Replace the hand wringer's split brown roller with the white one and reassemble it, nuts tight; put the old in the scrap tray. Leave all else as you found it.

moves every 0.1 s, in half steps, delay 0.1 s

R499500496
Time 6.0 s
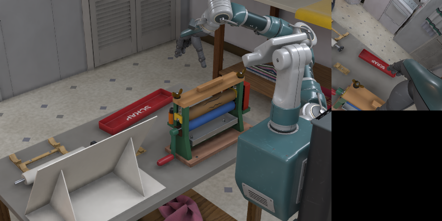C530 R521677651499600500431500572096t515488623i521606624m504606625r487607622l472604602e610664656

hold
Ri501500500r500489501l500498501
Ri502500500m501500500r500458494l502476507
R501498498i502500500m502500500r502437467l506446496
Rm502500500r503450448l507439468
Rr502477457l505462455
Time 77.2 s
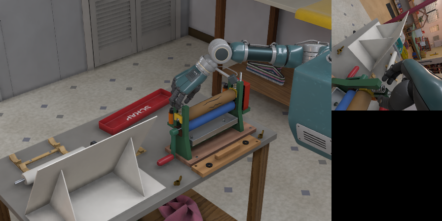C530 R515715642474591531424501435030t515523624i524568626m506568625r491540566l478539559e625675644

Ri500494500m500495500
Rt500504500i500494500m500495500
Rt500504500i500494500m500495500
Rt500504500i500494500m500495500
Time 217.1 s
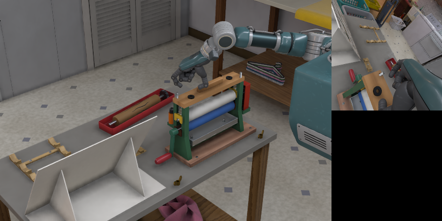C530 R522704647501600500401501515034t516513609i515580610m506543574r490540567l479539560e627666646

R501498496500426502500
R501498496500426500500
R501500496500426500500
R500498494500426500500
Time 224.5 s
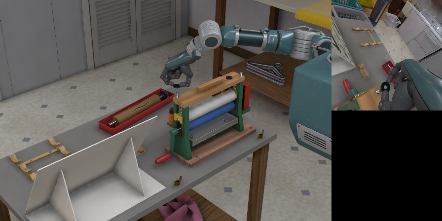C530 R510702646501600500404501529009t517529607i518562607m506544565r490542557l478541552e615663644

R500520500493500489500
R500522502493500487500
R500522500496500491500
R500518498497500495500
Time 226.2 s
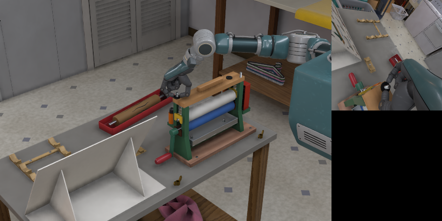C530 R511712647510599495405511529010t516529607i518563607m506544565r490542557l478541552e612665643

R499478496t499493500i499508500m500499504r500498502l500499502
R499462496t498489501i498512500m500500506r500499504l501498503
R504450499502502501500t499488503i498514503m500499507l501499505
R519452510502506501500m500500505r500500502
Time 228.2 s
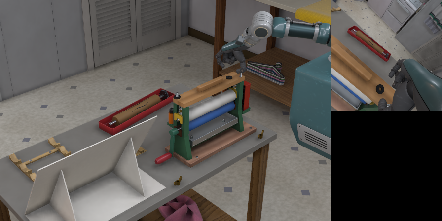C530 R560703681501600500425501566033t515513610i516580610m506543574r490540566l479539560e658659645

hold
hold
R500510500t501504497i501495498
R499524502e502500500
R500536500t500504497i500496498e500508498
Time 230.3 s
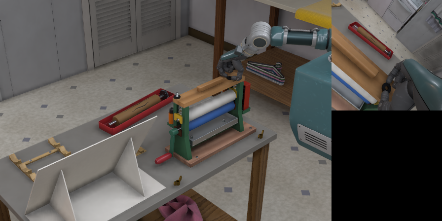C530 R560712681502600500425501566009t518529607i518562608m506543572r490540563l479539557e658661645

R500500498i501495498m500500497r500500497l500500498
R500494498m500500497l500500498
R500488498m500500497r500500497l500500498
R500478498m500500497l501501498
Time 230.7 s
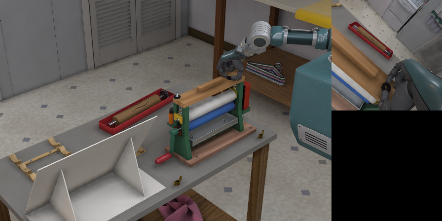C530 R560712681502600500425501566009t518529607i518562608m506544569r490540561l479540555e658661645

R501474496
R501472496m500501498r500501499l500501498
R510470499500502502500
R524462504500506500500
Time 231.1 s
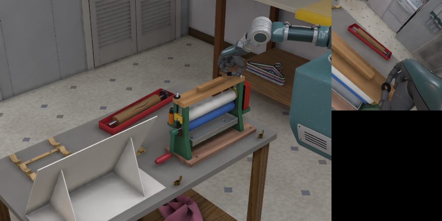C530 R560707681501600500425501566009t518529607i518562608m506544566r490540559l479541553e658660645

R539460509500508500500m500500499r500501499
R548462509500508500500
R541478506500508500500
R523498502
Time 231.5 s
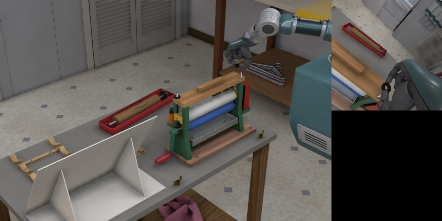C530 R568700684501600500428501570009t518529607i518562608m506544565r490541558l478541552e664657644

R508512500
hold
hold
hold
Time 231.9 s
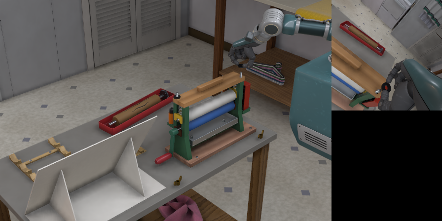C530 R570701684501600500429501571009t518529607i518562608m506544565r490541558l478541552e666656643

R501504496498500500500
R501512496495500503500
R501520496491500506500
R501522498490500509500
R501520498
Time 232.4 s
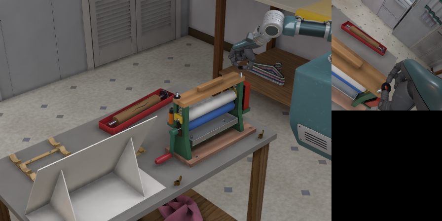C530 R570704684499600497429502571009t518529607i518562608m506544565r490541558l478541552e667657643

R501518498
R499518496500500502500
R499520496
R501522496
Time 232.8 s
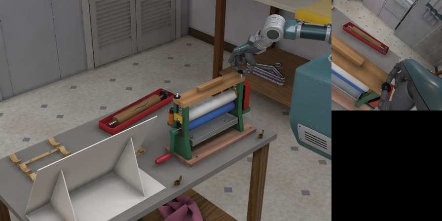C530 R570708684496600494429502571009t518529607i518562608m506544565r490541558l478541552e668658642

R501520496
R500512498
hold
hold
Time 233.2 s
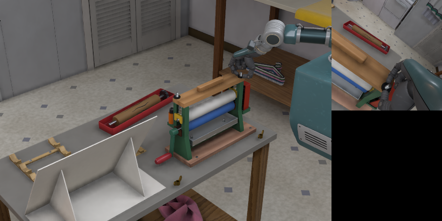C530 R570712684496600494429501571009t518529607i518562608m506544565r490541558l478541552e668659642

hold
Rt499501499i500497498
R501496496t500500499i500499500
Rt500499500i500501500
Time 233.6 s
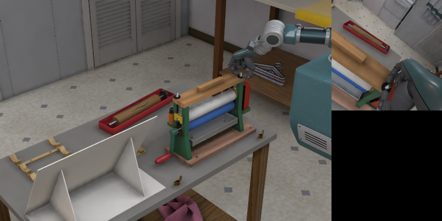C530 R570712684496600494429501571009t518529607i518562608m506544565r490541558l478541552e668659642

R499494496t500498500i500502500
R499488496t500497500i500503500
R499476496t499493500i499508500m500499504r500500502l500500502
R503460495t499495500i499508500m500500506l500499503
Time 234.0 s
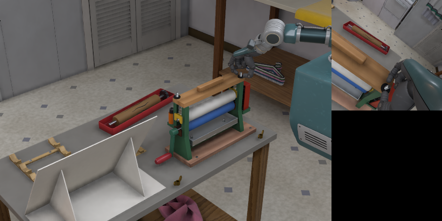C530 R570710684496600494429501571015t517525607i518566608m506544565r490541558l478541553e668659642

R506448490i499506499m500499507r500499506e508480500
R517446477m500500505e521476495
R527452466m500500504r500499504l500500502e531474490
R528466464r500500502
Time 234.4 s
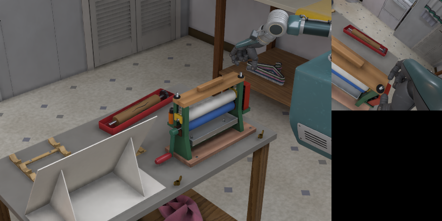C530 R572701681496600494429501571020t517522607i517572608m506543572r490540564l478540555e670656641

R520478472r500500502
R509488485l500500502
hold
hold
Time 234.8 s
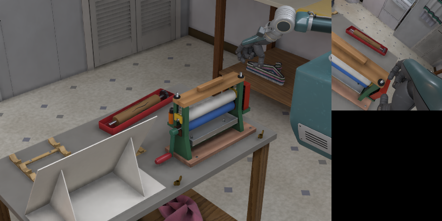C530 R576697677496600494429501571021t517522607i517572607m506544574r490540566l478540558e675653640

Rl501499502
Rl501499501
Rt500500501i500501502m500500501
Rt501495508i500508510m499501511
Rt502483516i501520517m498512533
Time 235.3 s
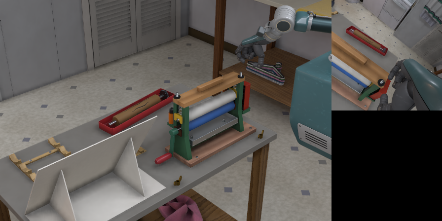C530 R576697677496600494429501571021t517522607i517573609m506544575r490540566l479539559e675653640

Rt499472515i503528513m499541546
Rt500473507i507523505m501555536
Rt498484501i506512500m502548517
Rt498492499i504504500m502527503
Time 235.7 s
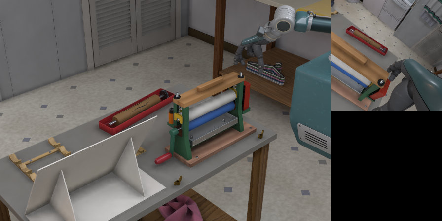C530 R576697677496600494429501571088t517493624i521603624m505589625r490540566l479539559e675653640

hold
hold
hold
R506494490t500505501i500495501m500495500
R512494481t500511502i500490501m500489500
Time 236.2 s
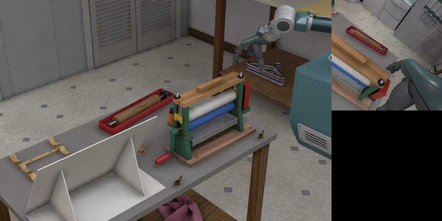C530 R576697677496600494429501571096t515488623i524605624m507606625r490540566l479539559e675653639

R519506460501496498500t500512501i500488501m500489500
R524524440501494498500t500513500i500489500m500489500
R527548427503494497500t500510500i500489500m500488500
R526568425504494499500t500511500i500490500m500488500
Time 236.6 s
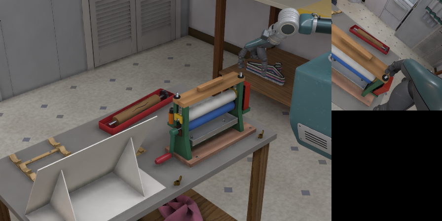C530 R579699671497600495428501569076t515501625i524592626m507594625r490540566l479539559e679652637

R525586438502492500500t500513500i500489500m500488500
R524598457501492498500t500511500i500490500m500489500
R524604481501494498500t500503500i500496500m500495500
R521606501503494497500t500502500i500496500m500497500
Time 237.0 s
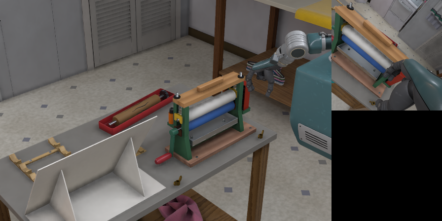C530 R585715659498600497425501566048t515516625i524578626m507578626r490540566l479539559e685652633

R522604521504492499500m500498500
R519600534504492499500t500506499i500495499m500496499r500500498l500500498
R518598545504494499500t500501500i500499500m500499500r499500500l500500501
R514594548503494497500t500501500i500501500m500501500l500500501e474528511
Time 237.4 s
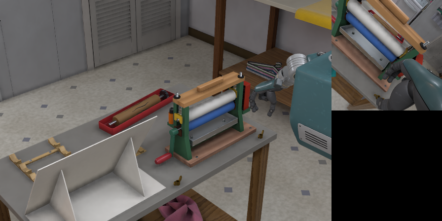C530 R589736663500600499421501562041t515518624i523574626m507574625r490540566l479539559e684657633

R513584544501494498500t500499500r500500501
R510570539504494499500
R506552525
R503532514502498500500
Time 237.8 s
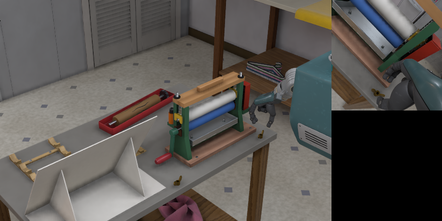C530 R592754672501600500418501558041t515519624i524575626m507575625r490540566l479539560e679663635

R501514504
hold
hold
R501498498
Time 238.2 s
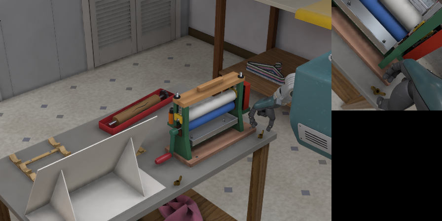C530 R592759674502600500418501557041t515519624i524575626m507575625r490540566l479539560e677666635

hold
R501506498t500505500i500495500m500495500
R500518498500498500500
R500530498500496500500i500494500m500495500
R500536498t500504500i500494500m500495500
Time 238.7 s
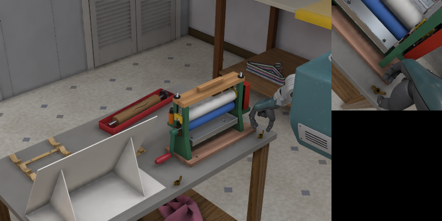C530 R593760674502600500418501557034t515522624i524571626m507571625r490540566l479539560e676666635

R501534496i500494500m500495500
R499526496t500504500i500494500m500495500
R499516496t500504500i500494500m500495500
Rt500504500i500494500m500496500
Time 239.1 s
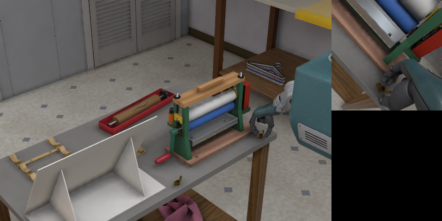C530 R592767675501600501417500556022t515527624i524563626m506564625r490540566l479539560e674670635

Rt500504500i500494500m500496501
Rt500504500i500494500m500496501
Rt500504500i500494499m500496500
Rt499500500i500496500m500494500
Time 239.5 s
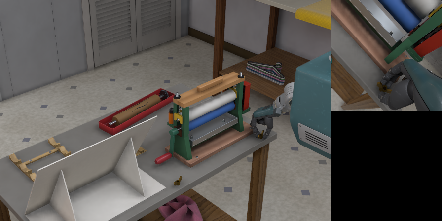C530 R593768674501600500417501556012t515531624i524557626m506558626r490540566l479539560e674671635

R501498496i500499500m500494500
Rt500505499i499497499m500499499l500500499
Rt501512497i499496498m499499498r500500497l500500498
Rt501509498i499497499m500500499l501500497
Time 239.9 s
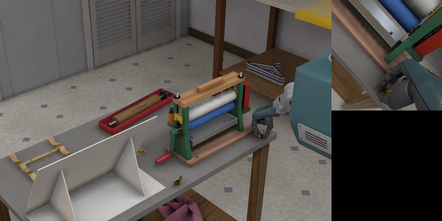C530 R593768674502600500417501556010t515529625i524554626m507555626r490540566l479539560e674671635

Rm500498499r500500497
R499496496i499496498m500497498r500500497l501501497
R499486496r500500497
R499474494t502507498l500500498
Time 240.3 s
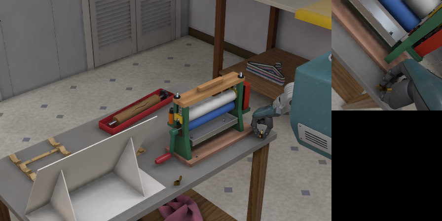C530 R593768674502600500417501556008t514532624i524555626m507556625r490540562l479539556e674671635

R490454478500496500500i499496499r500501498l500501498
R481436457500492500500
R472418445500490500500r500501498
R467410442500490500500l500501499
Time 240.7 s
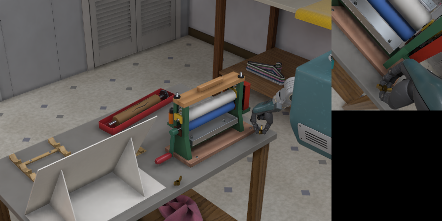C530 R591760671501600500416501554008t515532624i524555626m506556625r490541560l479541554e677667635

R462402450500490500500t502508498i499495498m500496499r499501498
R463398460500490500500t502509498l500501498
R464392480500488500500
R468390498500488500500m499496498r500501499
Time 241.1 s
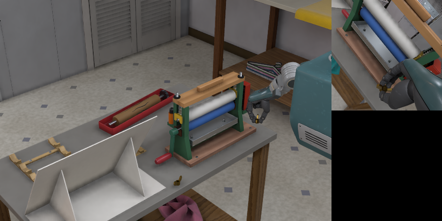C530 R584741661501600501412501548008t515532624i524554626m507556625r490542558l478542552e680661635

R471390518500488500500r500501499
R475392531500488500500e487468514
R478396545500490500500e483472515
R479400555500490500500
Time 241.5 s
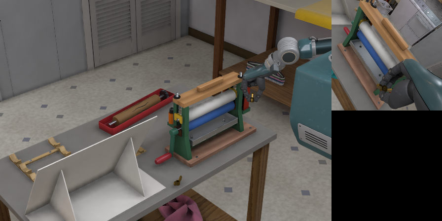C530 R578719664501600501408501540008t515532624i524555626m506556625r490542557l478542551e679655637

R478408561500490500500
R477414564500488500500
R477434557500490500500
R477456547500492500500
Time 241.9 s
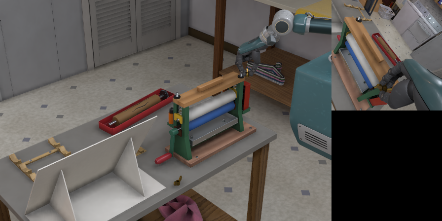C530 R574700677501600501406501533008t515532624i524555626m506556625r490542556l478542551e673652641

R484488527
R492510508
R500516498
hold
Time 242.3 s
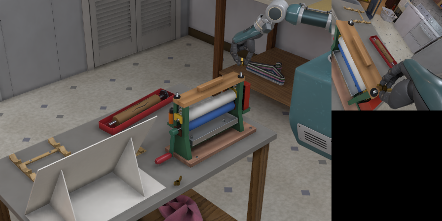C530 R570696683501600500405501530008t515532624i524555626m506556625r490542556l478542551e667652643

hold
hold
R499508496
R499518496500500502500
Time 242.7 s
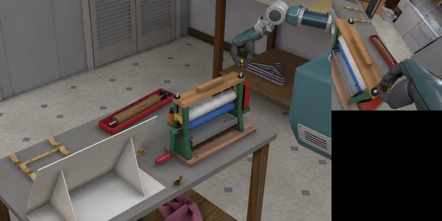C530 R570698683501600500405501530008t515532624i524555626m506556625r490542556l478542551e667652643

R499524496499500504500
R499522496
R499516494500500502500
R499510494
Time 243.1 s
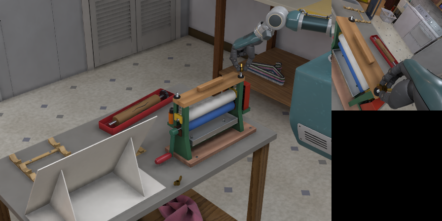C530 R570702683499600500405499530008t515532624i524555626m506556625r490542556l478542551e668654643

R500504494
R503502497
hold
R500502500
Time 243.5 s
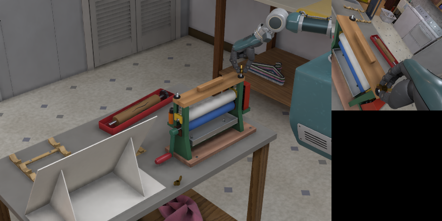C530 R570703683499600500405499530008t515533624i524555626m506556625r490542556l478542551e668654642

R498502499
R497502497
R499504496
R501506496
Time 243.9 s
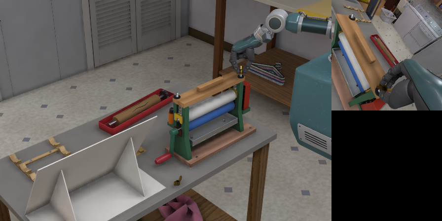C530 R570704683499600500405499530008t515533624i524555626m506556625r490542556l478542551e668655643

R501508496
R501508496
R499506496
hold
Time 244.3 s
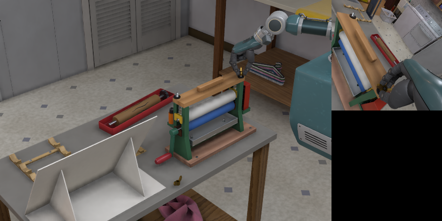C530 R570706683499600500405499530007t515533624i524555626m506556625r490542556l478542551e668655642

hold
R501502496t500504499i499497499m500498499
Rt500499500i500499500m500499500
Ri500501500m500501500
R499502494t500498500i500502500m500502500
R484494487t500498500i500503500m500503500
R470486479501498498500t500497500i500503500m500503500
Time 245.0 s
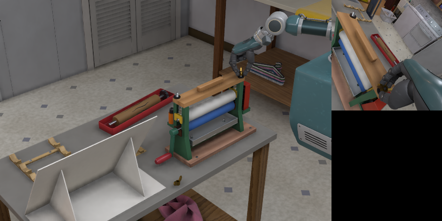C530 R570706683499600500405499530011t515531624i524556626m506558625r490542556l478542551e667655643

R457486476t500492500i500511500m500510500r500499502l500498502
R452492481501500498500t500488499i500515500m500514500r500498506l500499503
R449498501t502487499i500516500m500515500l501498506e454504514
R452498522t502490499e448500515
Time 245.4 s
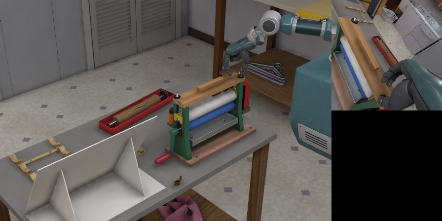C530 R563704680501600501404500529033t514519625i524566626m506567625r490541559l478541553e662656644

R474498544r500500502l500500503
R501498551t500501499r500500502l500500502
R532498545t498504500r500500502
R550498526t496505500r500500502
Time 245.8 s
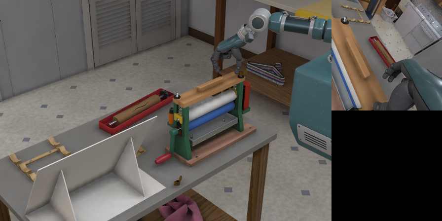C530 R557704687501600500404501529054t519508624i524576626m506576625r490540563l478540558e654656646

R560500499t492504500r500500502l500500501
R555502474t491499500
R535504452t492496500
R505502439
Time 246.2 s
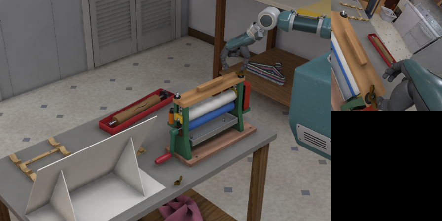C530 R567704689501600501405500530043t514518623i524576626m506577625r490540566l478540559e662655644

R472500445t500497501
R451498463t502498501
R445498493t504499501
R450500523t505502501
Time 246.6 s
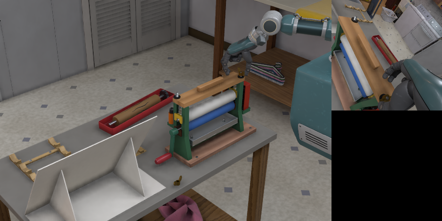C530 R564705680501600501404500530050t509512624i524576626m506577625r490540566l478540559e663656644

R472498544t505504501
R497500552t503506500
R528498546t501506500e506496499
R549498529t498505499e526490496
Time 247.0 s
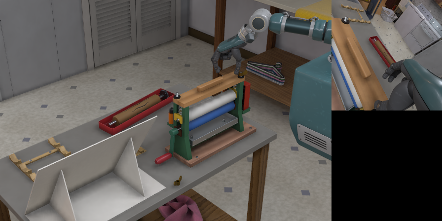C530 R558705688501600500404501529048t519513625i524576626m506577625r490540566l478540559e655657646

R558498502t496503499
R556500476t494499499
R535502452t495496500
R509502438t498494501
